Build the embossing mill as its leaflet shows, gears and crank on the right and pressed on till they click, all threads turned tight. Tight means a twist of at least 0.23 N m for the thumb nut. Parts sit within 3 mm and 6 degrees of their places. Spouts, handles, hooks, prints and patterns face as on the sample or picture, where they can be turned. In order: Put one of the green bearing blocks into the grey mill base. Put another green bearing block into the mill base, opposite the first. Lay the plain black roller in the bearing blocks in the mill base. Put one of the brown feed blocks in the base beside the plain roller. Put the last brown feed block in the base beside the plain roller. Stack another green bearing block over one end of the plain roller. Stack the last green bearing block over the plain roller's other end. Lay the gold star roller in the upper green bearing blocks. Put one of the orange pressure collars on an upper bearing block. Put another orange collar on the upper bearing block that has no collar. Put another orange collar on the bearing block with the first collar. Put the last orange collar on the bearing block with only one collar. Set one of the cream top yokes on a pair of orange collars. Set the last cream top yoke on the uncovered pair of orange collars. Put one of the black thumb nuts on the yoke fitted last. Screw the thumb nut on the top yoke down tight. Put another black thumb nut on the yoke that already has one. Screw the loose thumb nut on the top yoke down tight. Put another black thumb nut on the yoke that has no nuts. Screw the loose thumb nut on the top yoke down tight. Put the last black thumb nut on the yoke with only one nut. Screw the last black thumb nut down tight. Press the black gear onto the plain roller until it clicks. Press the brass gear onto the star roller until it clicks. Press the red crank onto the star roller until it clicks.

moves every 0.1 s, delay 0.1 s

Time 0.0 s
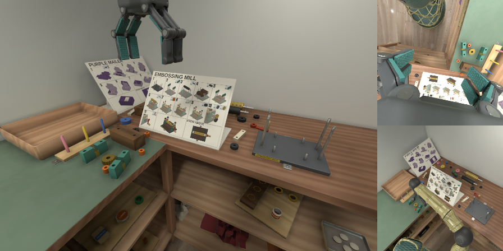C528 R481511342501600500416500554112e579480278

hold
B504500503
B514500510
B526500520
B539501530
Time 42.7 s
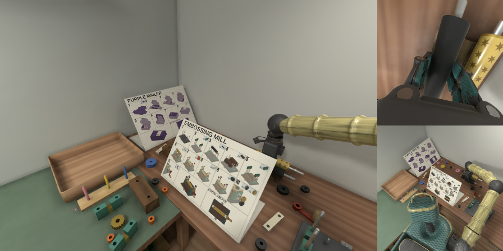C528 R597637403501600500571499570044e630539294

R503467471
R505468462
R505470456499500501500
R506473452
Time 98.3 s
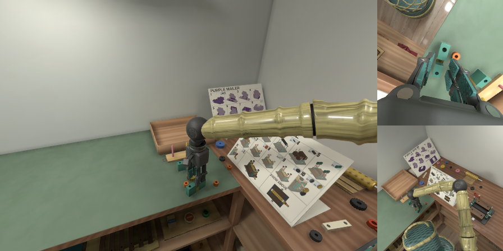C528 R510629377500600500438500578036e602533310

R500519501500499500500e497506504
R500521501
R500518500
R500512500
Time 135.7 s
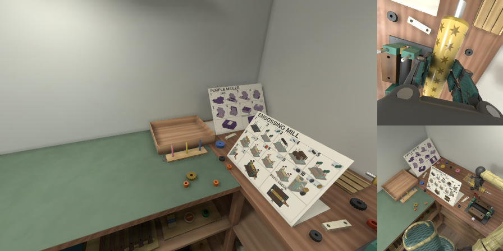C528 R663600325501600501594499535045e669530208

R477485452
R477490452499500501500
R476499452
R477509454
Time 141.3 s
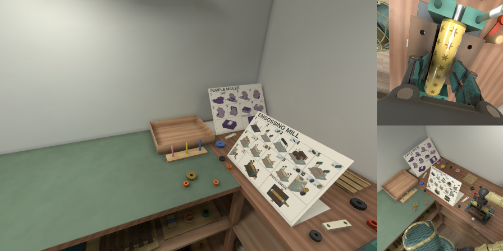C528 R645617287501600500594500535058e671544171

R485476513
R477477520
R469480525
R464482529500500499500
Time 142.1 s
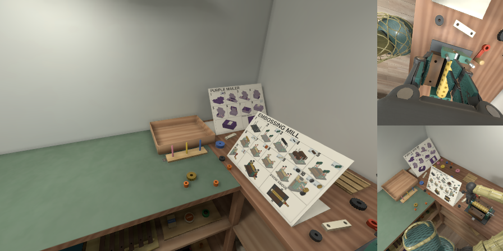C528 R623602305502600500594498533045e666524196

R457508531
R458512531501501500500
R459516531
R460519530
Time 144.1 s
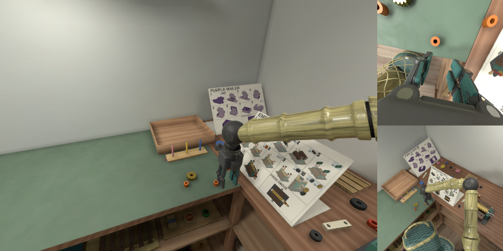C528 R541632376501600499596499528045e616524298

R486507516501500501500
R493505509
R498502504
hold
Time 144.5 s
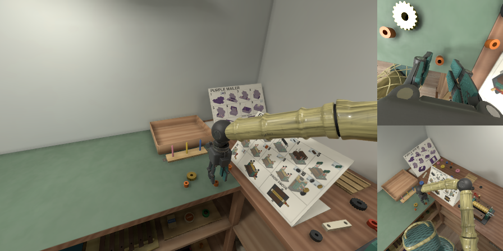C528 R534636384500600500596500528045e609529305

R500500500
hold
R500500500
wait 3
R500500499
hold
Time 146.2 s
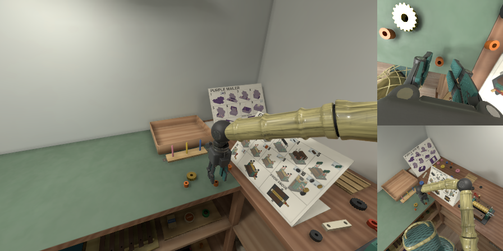C528 R534636384500600500596500528045e609529305

R499514499
R499516499
R499513499
R500508500
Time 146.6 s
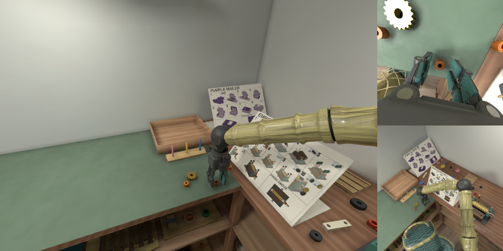C528 R533642384500600500596500528045e609532306

R500504500
hold
hold
R500499500500500500465
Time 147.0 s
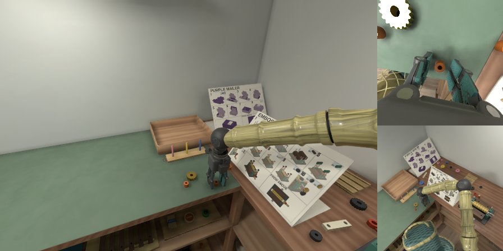C528 R533644384500600500596500528045e609533307

hold
hold
hold
hold
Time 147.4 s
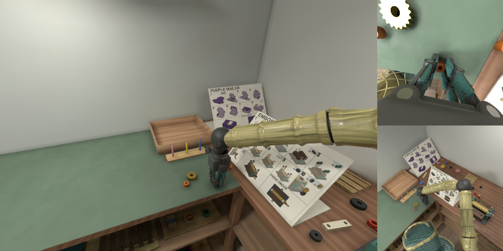C528 R533643384500600500596500528018e609532307

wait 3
R500497500
R501493499
R507488495
R514484490
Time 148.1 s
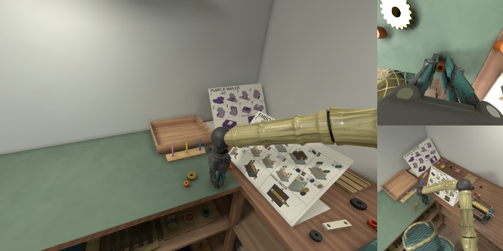C528 R534642383500600500596500528018e609532306

R524482483
R532481477
R539480472499500500500
R541480470
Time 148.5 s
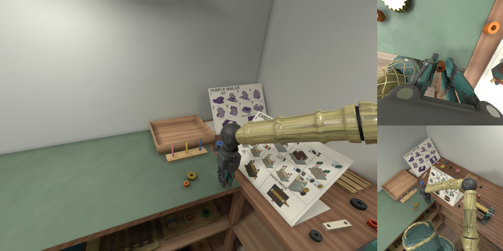C528 R545634375500600501596500528018e622524294

R542480469499499500500
R541480469
R541480468499499500500
R541480468
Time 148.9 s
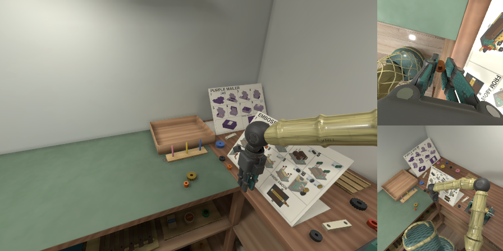C528 R563625362499600501596500529018e637519276

R540479467499499499500
R540479467499498499500
R540479468
R542480469499499500500
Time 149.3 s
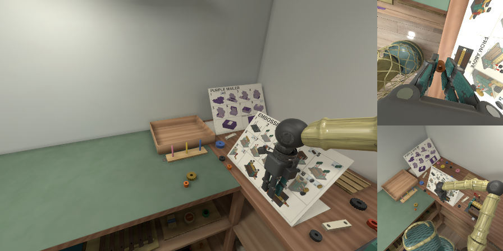C528 R578617350500600501595500531018e646516260

R544482471499499500500
R546485472
R547487474499499499500
R548488474499498499500
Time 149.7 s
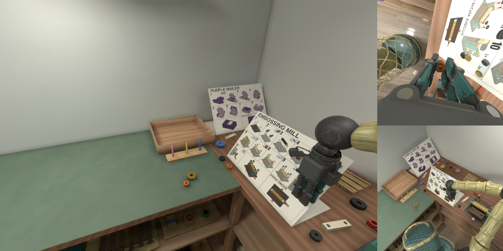C528 R596610337499600500595501532018e656517239

R548489474
R548490474500499500500
R549490474500499499500
R549491474
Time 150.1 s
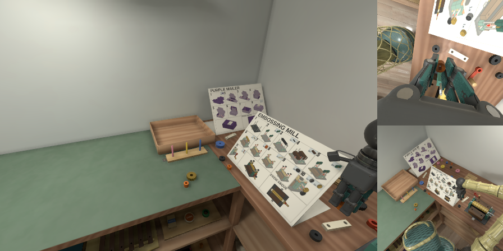C528 R619604324499600501594501534018e665523213

R546492476499499499500
R543494478
R537496481
R528498485
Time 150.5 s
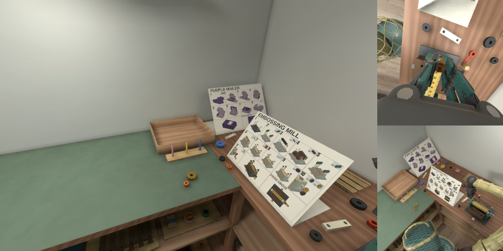C528 R636602315500600500594500535018e668527200

R517501490
R509501496
R504500499
hold
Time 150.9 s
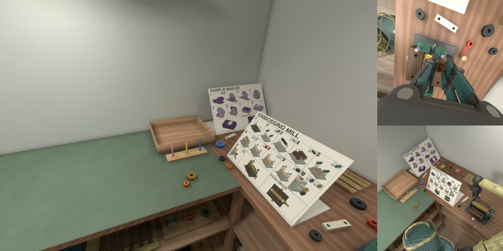C528 R645601311500600500594500535018e669530194

hold
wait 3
R499500501
hold
R499499501
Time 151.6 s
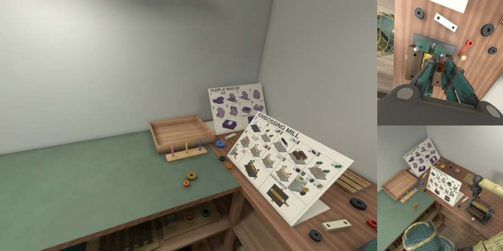C528 R645602311500600500594500535018e669530194

hold
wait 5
R499500501
R498501504
R498501506
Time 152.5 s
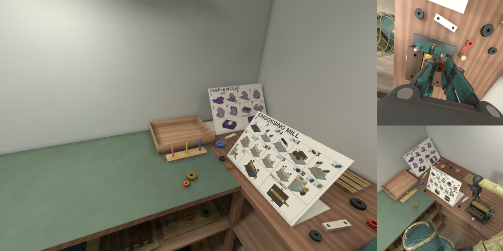C528 R645602311500600500594500535018e669530195

R498501506
R498501505501500500500
R498502505
R499503504
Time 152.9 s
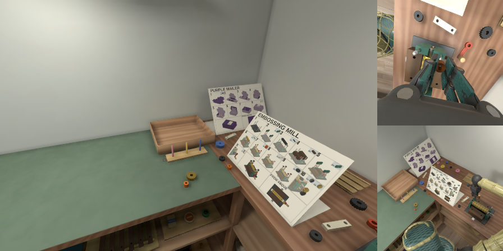C528 R645602313500600500594500535018e669529197

R499504502
R499505500
R500505499
R501505500
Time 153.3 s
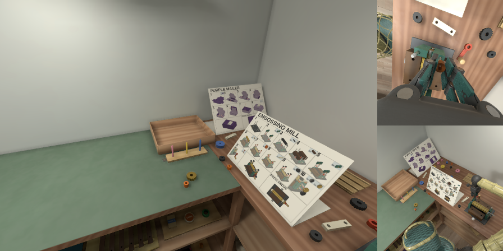C528 R644604314500600500594500535018e669530198

R501505501499500501500
R500505502498500502500
R499505502497500501500
R500505502497500501500
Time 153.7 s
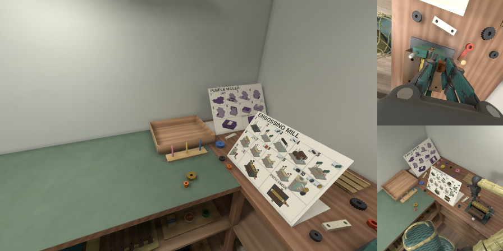C528 R645606314498600499594502535018e670530199

R500505502498500501500
R500505502
R500506502
R500505501502500499500
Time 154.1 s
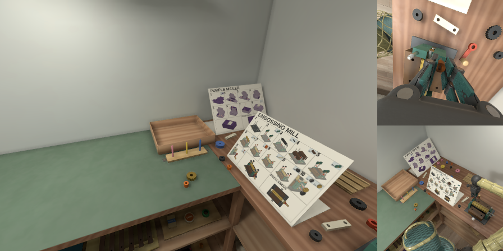C528 R645608315497600495594504535018e670531201

R499504500503500498500
R499504500504500498500
R499505499503500499500
R499505500
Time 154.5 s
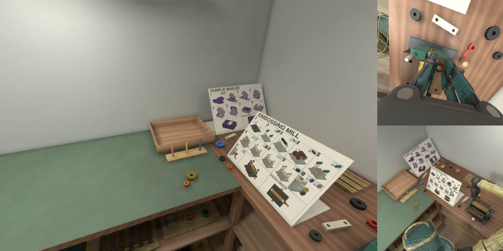C528 R645611314499600499594501535018e670532199

R500505500
R499506500
R499506500
R499505500
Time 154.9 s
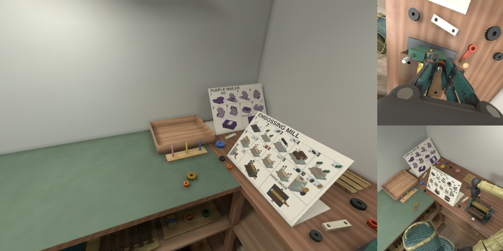C528 R645613314499600500594501535018e670533199

R499505500
R499506500
R500506500
hold
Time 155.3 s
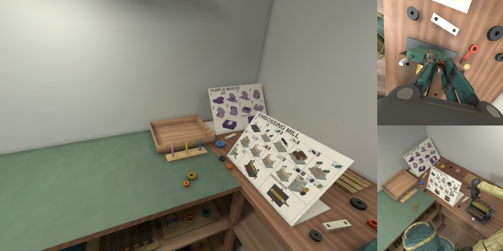C528 R645616314499600500594501535018e671534199

hold
R499501500500500500517
hold
hold
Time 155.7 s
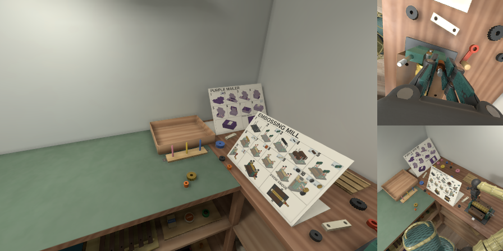C528 R645616314499600500594501535022e671534199

hold
hold
R499496500
R499491500
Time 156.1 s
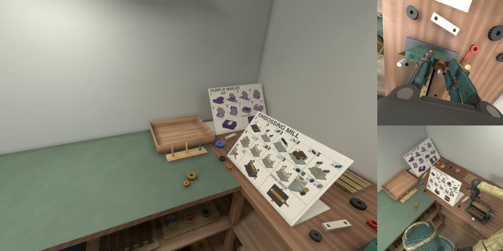C528 R645616314499600500594501535035e671533199

R500483500
R499477501e498495497
R495474502e497493499
R490474503500499500510e496490502
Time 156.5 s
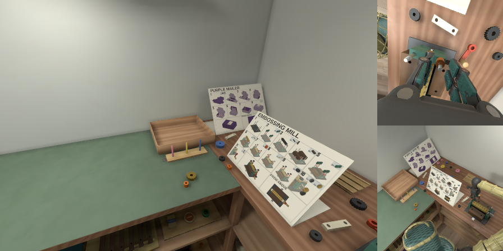C528 R644609314499600500594501535035e670531198

R480476507500495500500e495487508
R469478511500492500500e493485516
R460482517500488500500e492484525
R456485521500484500500
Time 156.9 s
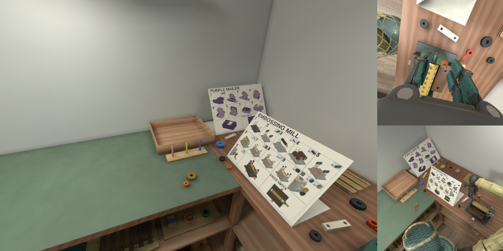C528 R636600317499600500591501541045e668527202

R454491525500482501500
R455497528500482501500
R457503531500482501500
R459507535501481501500
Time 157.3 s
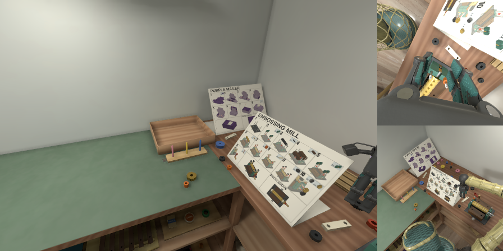C528 R618596327499600500578501562045e664520217

R463512537501481501500
R466515538501481501500
R468517540501481501500
R469519541501481500500
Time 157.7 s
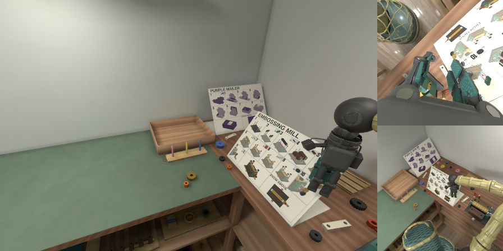C528 R601600342498600500557501582045e658519239

R471520541501481500500
R472521541501481500500
R473522541501481500500
R473522542502481500500
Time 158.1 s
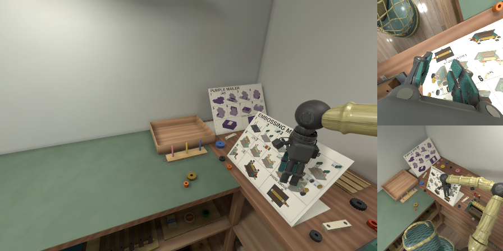C528 R587609362498600499528502596045e648526266

R473521542502481500500
R473521542501481500500
R473521542501481500500
R473521542502481499500
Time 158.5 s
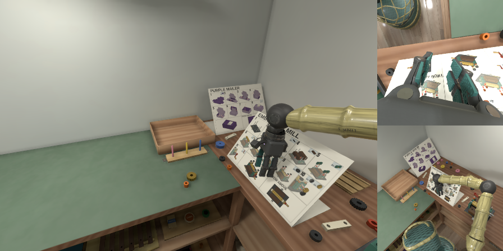C528 R575618380498600499500501600045e638534285

R473521541502481499500
R472521541501482499500
R473521539501484499500
R475519536501487499500
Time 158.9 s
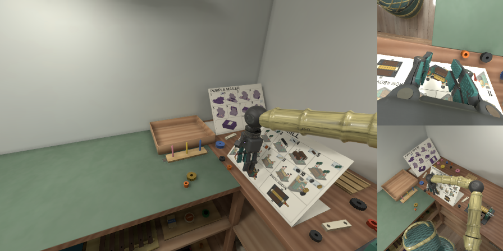C528 R565626395499600499476501597045e628541298

R480516529501491500500
R485515522501495500500
R492511515
R496507508
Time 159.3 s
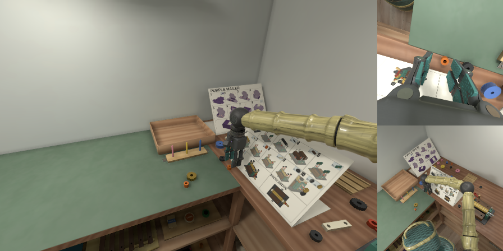C528 R555633408500600499462501592045e617550309

hold
hold
R501500500501499500500
hold
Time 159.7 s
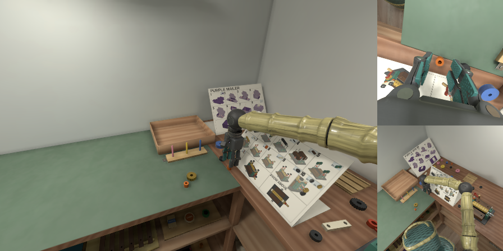C528 R554635410500600500462500592045e615551310

hold
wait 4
R500500499
hold
hold
